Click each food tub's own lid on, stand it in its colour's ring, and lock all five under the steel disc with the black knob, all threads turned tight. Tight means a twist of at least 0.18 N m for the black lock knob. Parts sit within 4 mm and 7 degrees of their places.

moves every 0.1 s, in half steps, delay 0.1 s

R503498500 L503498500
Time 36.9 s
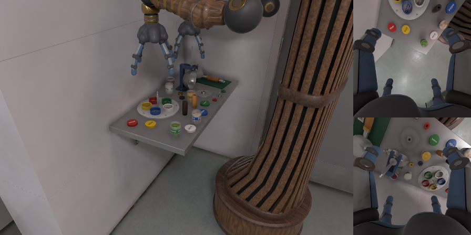C532 R520612616500600500429500430195t500390679i609500679m500609679r391500679e622546594 L477594510500600500572500570195t500610679i610500679m500390679r390500679e551530436

B500501502
B502503509
B504506518
B505509526
B507513534
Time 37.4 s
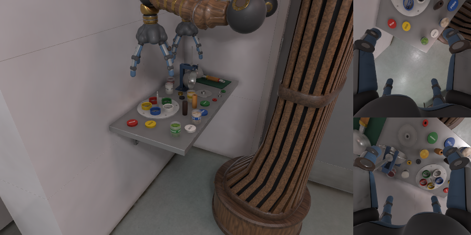C532 R515611611500600500431500427195t500390679i609500679m500609679r391500679e619546594 L476594503500600500569500573195t500610679i610500679m500390679r390500679e552530433

B509516542
B510518550
B510520556
B511523562
B512524567
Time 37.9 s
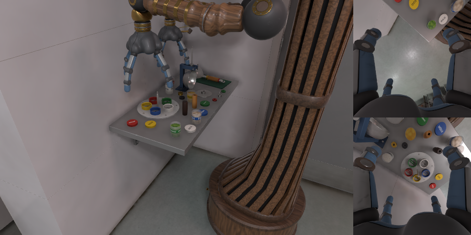C532 R491612582500600500446500416195t500390679i609500679m500609679r391500679e598546586 L473594470500600500554500584195t500610679i610500679m500390679r390500679e560530416

B513526571
B514527575
B514528578
B514529579
B514530579
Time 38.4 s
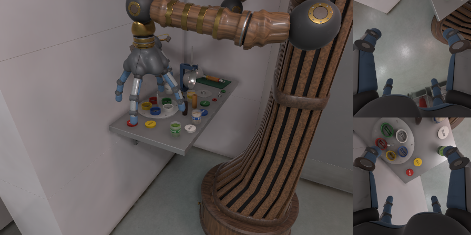C532 R466612531500600500473500404195t500390679i609500679m500609679r391500679e569546566 L481594418500600500528500596195t500610679i610500679m500390679r390500679e580530393

B515529579
B514528578
B514527576
B513526573
B512525568
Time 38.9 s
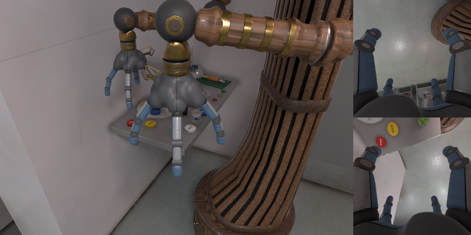C532 R457612473500600500503500400195t500390679i609500679m500609679r391500679e544546536 L505594369500600501498499600195t500610679i610500679m500390679r390500679e607530374

B512523563
B511521558
B510518551
B508516544
B507513536
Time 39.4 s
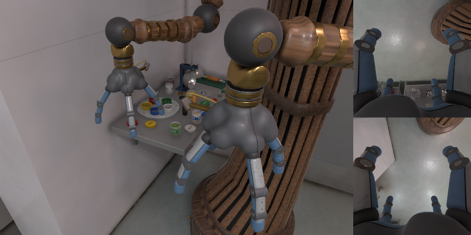C532 R462612428500600500525500403195t500390679i609500679m500609679r391500679e532546509 L532594339500600501475499597195t500610679i610500679m500390679r390500679e632530366

B506510528
B504507520
B502504512
hold
hold
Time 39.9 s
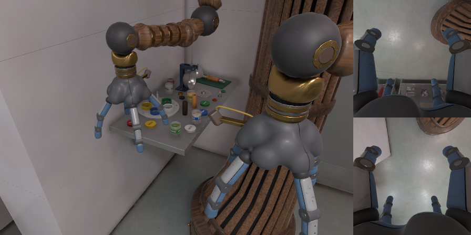C532 R466612413500600500533500406195t500390679i609500679m500609679r391500679e529546497 L544594329500600501467499594195t500610679i610500679m500390679r390500679e642530365

hold
hold
hold
R502488516500498500500t500502500i499500500m500499500r501500500
R502482535500496500500t500507500i493500500m500493500r507500500
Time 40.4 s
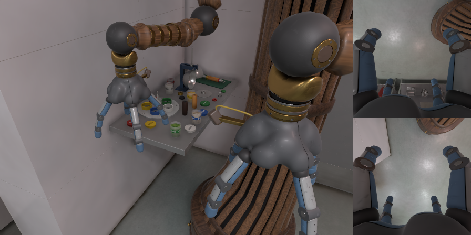C532 R466611414500600500533500406195t500390679i609500679m500609679r391500679e529546497 L544594330500600500467500595195t500610679i610500679m500390679r390500679e642530365

R502500564500494500500t500512500i488500500m500488500r512500500
R502524589500494500500t500511500i489500500m500489500r511500500
R501536602500492500500t500508500i489500500m500489500r511500500
R501540602500492500500t500505500i489500500m500489500r511500500
R502542600500492500500t500504500i489500500m500489500r511500500
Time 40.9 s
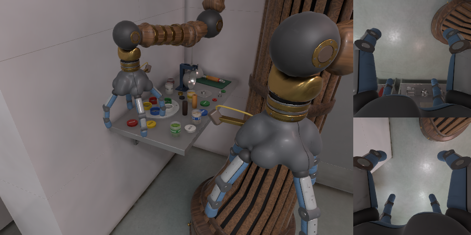C532 R466615434500600500539500408169t500405679i594500679m500594679r406500679e535551510 L544594330500600500467500595195t500610679i610500679m500390679r390500679e642530365

R501542599500492500500t500506500i489500500m500489500r511500500
R501542599501492501500t500507500i489500500m500489500r511500500
R501542599501492501500t500508500i489500500m500489500r511500500
R501542602500492500500t500508500i489500500m500489500r511500500
R501540602500492500500t500509500i489500500m500489500r511500500
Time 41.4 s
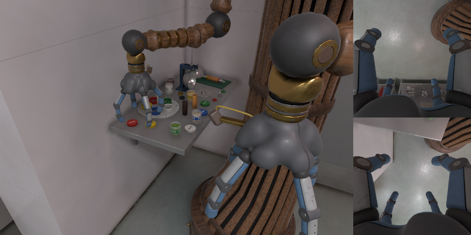C532 R466627462500600500547500412142t500415679i577500679m500577679r423500679e547555526 L544594329500600501467499595195t500610679i610500679m500390679r390500679e642530365

R501542602501492501500t500509500i489500500m500489500r511500500
R501542602501492501500t500509500i488500500m500488500r512500500
R502540600500490500500t500509500i488500500m500488500r512500500
R502540600500492500500t500510500i488500500m500488500r512500500
R502542600501492501500t500511500i487500500m500487500r513500500
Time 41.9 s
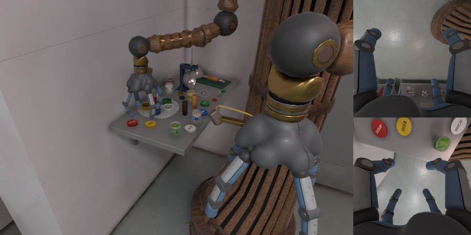C532 R466639490500600499554499416112t500429679i560500679m500560679r440500679e557556537 L544594330500600500467500595195t500610679i610500679m500390679r390500679e642530365

R501542599501492501500t500512500i488500500m500488500r512500500
R500542600501492501500t500512500i494500500m500494500r506500500
R501540596501492501500t500513500i495500500m500495500r505500500
R502540586500494500500t500505499i498500499m500498499r502500499
R501536568500494500500t500507498i486500496m500486496r514500496
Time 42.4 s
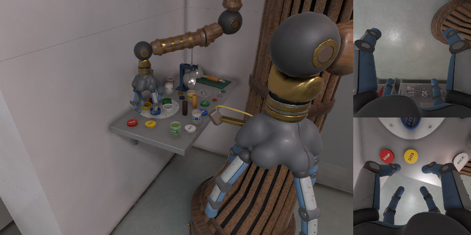C532 R465650514500600500560500420083t500446679i548500679m500548679r452500679e563555542 L544594330500600500467500595195t500610679i610500679m500390679r390500679e642530365

R500532542501496501500t500503500i499500500m500499500r501500500
R500524520501498501500t500504501
R500512508t500500501i504500501m500504501r496500501
Rt500502500i503500500m500503500r497500500
hold
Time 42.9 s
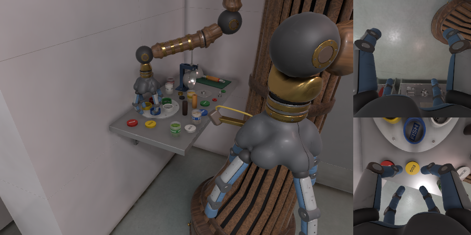C532 R465658525500600500563500422073t500452679i545500679m500545679r455500679e563555542 L544594329500600500467500595195t500610679i610500679m500390679r390500679e642530365

hold
R501500501
hold
hold
R501500504
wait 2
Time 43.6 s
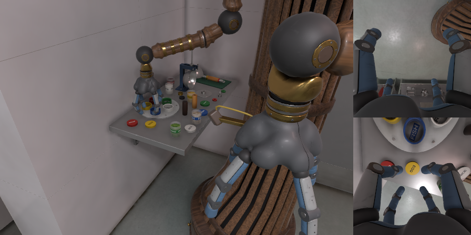C532 R465658525500600500563500422073t500453679i546500678m500546678r454500678e563555542 L544594329500600500467500595195t500610679i610500679m500390679r390500679e642530365

hold
R503516500
R501536499500498500500
R501550499
R501556501
R503546503
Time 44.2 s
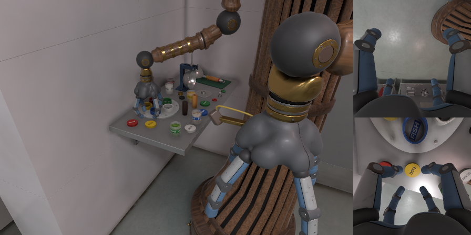C532 R465665524500600500564500423073t500453679i546500678m500546678r454500678e560556541 L544594330500600500467500595195t500610679i610500679m500390679r390500679e642530365

R501530501
R503516503
hold
hold
hold
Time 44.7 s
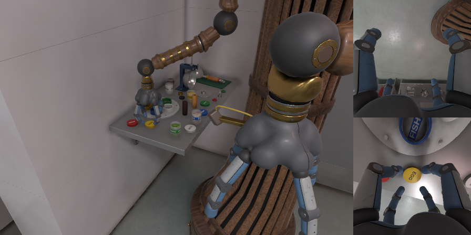C532 R466673524500600500563500423073t500453679i546500678m500546678r454500678e557556539 L544594330500600500467500595195t500610679i610500679m500390679r390500679e642530365

R500520503
R500540503
R499534501
R500520503
R500510503
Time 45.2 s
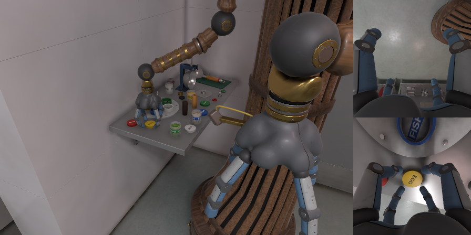C532 R465679524500600500564500423073t500453679i546500678m500546678r454500678e554556537 L544594329500600500467500595195t500610679i610500679m500390679r390500679e642530365

R503508503
Rm500500501r500499501
Ri500500501
Rt500502500i498500500m500498500r502500500
Rt500506498i493500498m500493498r507500498
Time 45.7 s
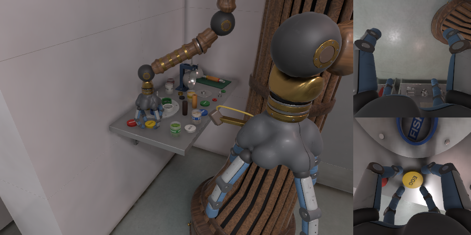C532 R465680524500600500564500423072t500454679i546500678m500546678r454500678e553556537 L544594329500600500467500595195t500610679i610500679m500390679r390500679e642530365

Rt500508498i489500497m500490497r510500497
R504504504t500509497i487500496m500487496r513500496
R506498503t500508498i490500497m500490497r510500497
R506496503t500506499i491500498m500492498r509500498
hold
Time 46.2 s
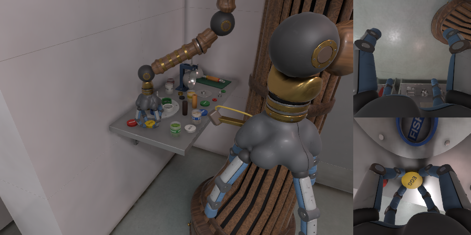C532 R465680525500600500564500423056t500461676i538500676m500537676r463500676e554556537 L544594330500600500467500595195t500610679i610500679m500390679r390500679e642530365

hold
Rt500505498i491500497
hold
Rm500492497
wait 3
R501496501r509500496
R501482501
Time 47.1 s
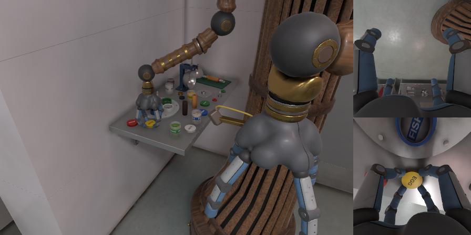C532 R466680525500600500564500423054t500462677i537500677m500537676r463500677e554556537 L544594330500600500467500595195t500610679i610500679m500390679r390500679e642530365

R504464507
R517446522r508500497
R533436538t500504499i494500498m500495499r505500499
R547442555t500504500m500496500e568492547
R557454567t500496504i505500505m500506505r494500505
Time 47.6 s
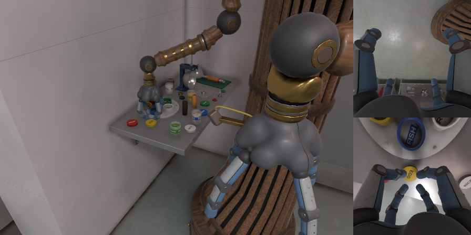C532 R469668529500600500563500423042t500467675i528500674m500529674r471500673e563555543 L544594329500600501467500595195t500610679i610500679m500390679r390500679e642530365

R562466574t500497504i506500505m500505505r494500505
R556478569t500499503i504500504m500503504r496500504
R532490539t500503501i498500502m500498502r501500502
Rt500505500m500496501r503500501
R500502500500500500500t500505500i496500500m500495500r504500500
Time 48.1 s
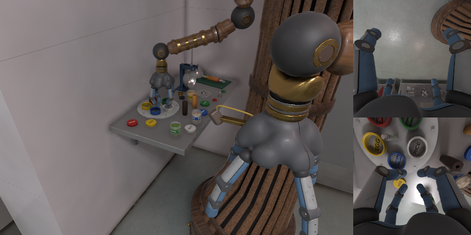C532 R482660545500600500563500423045t500467679i532500679m500532679r467500678e579552553 L544594330500600500467500594195t500610679i610500679m500390679r390500679e642530364

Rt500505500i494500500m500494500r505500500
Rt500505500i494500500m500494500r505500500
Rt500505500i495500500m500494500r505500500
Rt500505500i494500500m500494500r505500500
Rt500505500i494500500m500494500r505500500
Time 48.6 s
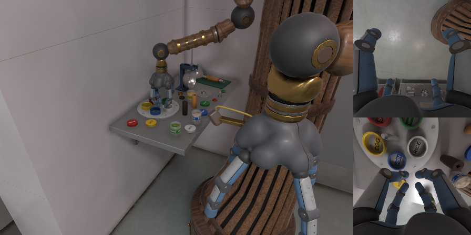C532 R482660544500600500563500423029t500475679i525500679m500524679r474500679e579552553 L544594329500600500467500595195t500610679i610500679m500390679r390500679e642530364

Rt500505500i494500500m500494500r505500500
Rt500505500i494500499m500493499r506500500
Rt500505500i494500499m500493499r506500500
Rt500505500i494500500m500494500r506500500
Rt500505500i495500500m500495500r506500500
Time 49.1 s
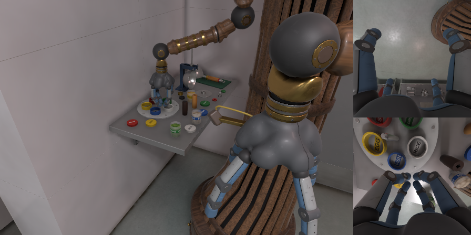C532 R482660544500600500563500423012t500483679i516500679m500515679r481500679e579552553 L544594329500600500467500595195t500610679i610500679m500390679r390500679e642530364

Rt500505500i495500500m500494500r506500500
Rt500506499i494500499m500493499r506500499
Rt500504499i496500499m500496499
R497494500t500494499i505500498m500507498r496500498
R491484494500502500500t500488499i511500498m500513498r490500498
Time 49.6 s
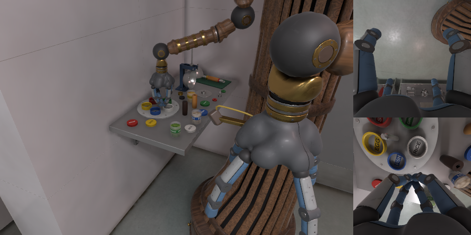C532 R482660544500600500563500423002t500488680i512500680m500511681r487500680e579552553 L544594330500600500467500595195t500610679i610500679m500390679r390500679e642530364

R479492479t500481502i516500499m500519500r485500499
R463514464500504500500t500482500i519500500m500520500r481500500
R451530452500506500500t500483500i519500501m500519501r480500501
R449538450500506500500t500484499i519500501m500519500r480500501
R454540458500504500500t500488500i514500501
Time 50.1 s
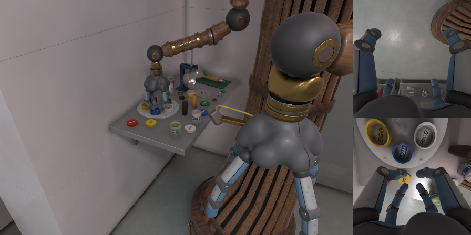C532 R474662536500600500561500421046t500466679i532500678m500532679r468500678e571554548 L544594330500600500467500595195t500610679i610500679m500390679r390500679e642530364

R464538468500504500500
R480530480500504500500
R491524492
R499514499
hold
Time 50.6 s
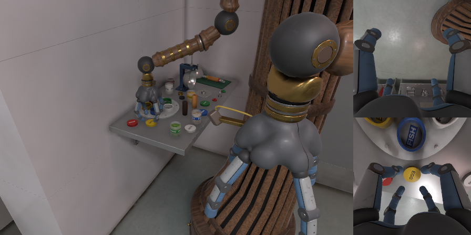C532 R466672528501600500558500419072t500454679i546500679m500546679r454500679e558556540 L544594329500600500467500595195t500610679i610500679m500390679r390500679e642530365

R501500501
hold
hold
R500514503
R500534503499502501500
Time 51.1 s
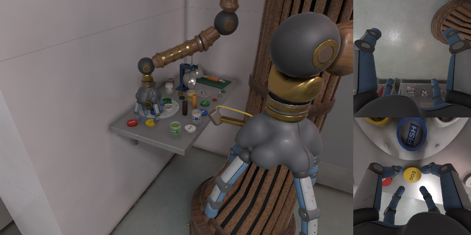C532 R466673528500600500558500419072t500454679i546500679m500546679r454500679e558556540 L544594329500600500467500595195t500610679i610500679m500390679r390500679e642530365

R501536501
R501526501
R501514501
R500508503
hold
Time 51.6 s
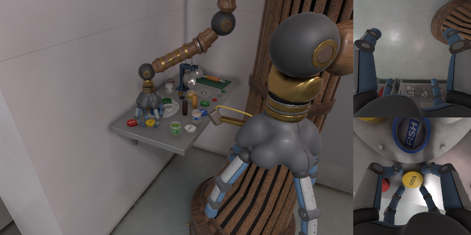C532 R466680528500600500557500418072t500454679i546500679m500546679r454500679e555556538 L544594329500600500467500595195t500610679i610500679m500390679r390500679e642530365

Rt500499500r499500500
Ri501500500
hold
Rt500501500i499500500r500499500
R503504503t500505500i495500500m500495500r504500500
R503500503
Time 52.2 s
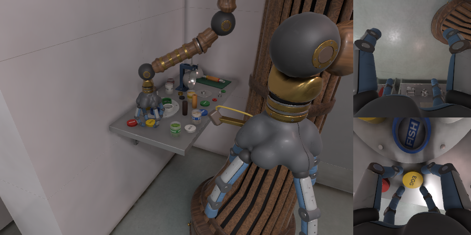C532 R466680528500600500557500418072t500454679i546500679m500546679r454500679e554556538 L544594329500600500467500595195t500610679i610500679m500390679r390500679e642530364

Rt500505500i495500500m500495500r505500500
Rt500505500i495500500m500495500r505500500
R504502501t500505500i495500500m500495500r505500500
Rt500505500i495500500m500495500r505500500
Rt500505500i495500500m500495500r505500500
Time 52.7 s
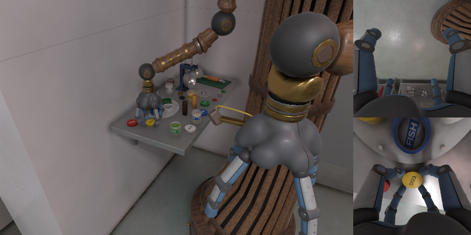C532 R466680528500600500557500418057t500462679i539500679m500539679r461500679e555556538 L544594330500600500467500595195t500610679i610500679m500390679r390500679e642530365

Rt500501499i499500499m500498499r501500499
Rt500505498i493500497m500492497r507500497
Rt500509496i487500495m500487495r512500495
Rt500511496i485500494m500484494r515500494
Rm500485494
R503488503t500510496
R504468504
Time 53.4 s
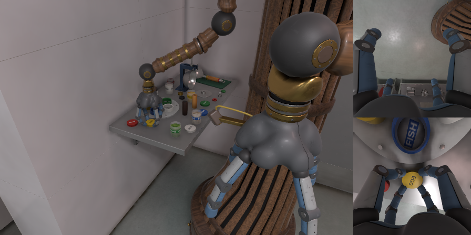C532 R466680528500600500557500418053t500464679i537500678m500537679r464500678e555556538 L544594330500600500467500595195t500610679i610500679m500390679r390500679e642530365

R514448517500498500500
R531434536
R550436557
R560448570499498499500
R567462577
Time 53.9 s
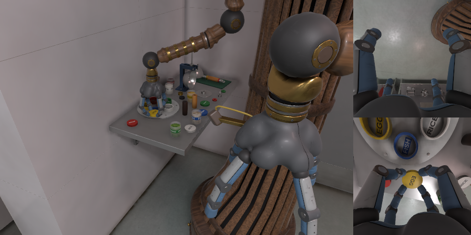C532 R472666535499600500558501419053t500464679i537500678m500537679r464500678e568555546 L544594329500600501467499595195t500610679i610500679m500390679r390500679e642530365

R570472580500498500500
R572478581500498500500
R573482583500498500500
R573484583500498500500
R573484580499498499500
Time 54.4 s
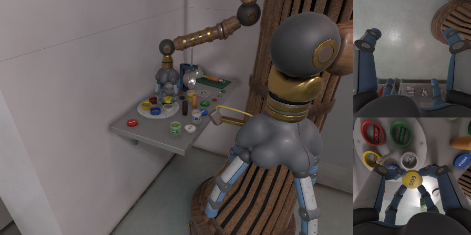C532 R491657557499600500560501420053t500464679i537500678m500537679r464500678e588549558 L544594329500600501467500594195t500610679i610500679m500390679r390500679e642530364

R572484581499498499500
R573486583500498500500
R572486581500498500500e557466522
R573486580500498500500e551466519
R566496573500498500500e543470519
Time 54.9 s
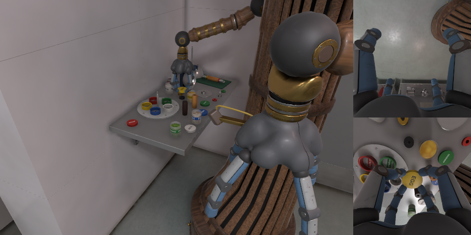C532 R511653579500600500562500421053t500464679i537500678m500537679r464500678e605540566 L544594330500600500467500595195t500610679i610500679m500390679r390500679e642530364

R556512563500498500500e528478517
R537522545
R519528521
R504522507
hold
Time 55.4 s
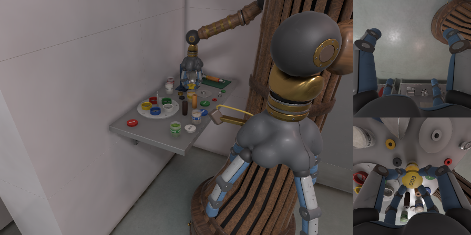C532 R524656593500600499563500422053t500464679i537500678m500537679r464500678e611535570 L544594330500600500467500595195t500610679i610500679m500390679r390500679e642530364

hold
R501500501
hold
R504508504496498507500
R510518507490498521500
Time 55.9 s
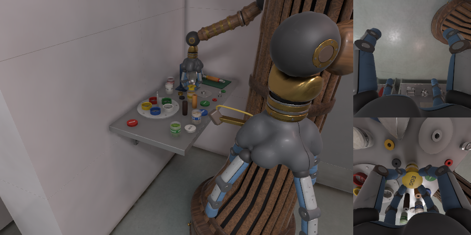C532 R524658593499600499563500422053t500464679i537500678m500537679r464500678e611535570 L544594330500600500467500595195t500610679i610500679m500390679r390500679e642530364

R511522511490500524500
R509518508493500516500
R504512504496500507500
R500508500499500504500
R496506499
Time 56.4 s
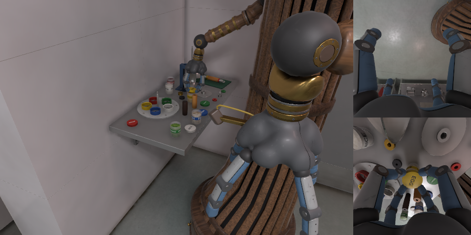C532 R526662595485599493563504423053t500464679i537500678m500537679r464500678e615532571 L544594330500600500467500594195t500610679i610500679m500390679r390500679e642530364

R491502497
R491500497500500497500
R496502499501500496500
R496506499503500494500
R496508499504500490500
